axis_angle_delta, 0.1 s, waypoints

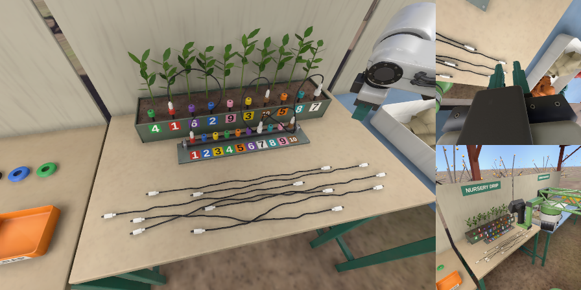R 826 -294 203, 13 -32 -94, 61 -72 33, 19. Base. Head -12 50. Camera 518 179 536, 63 -13 -77, -21 -98 0

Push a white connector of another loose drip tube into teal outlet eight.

position: -1.6 0.5 -0.3; rotation: -0.51 0.66 0.55 5.6
base: 0.0 0.0 0.0
head: 0.2 -0.1
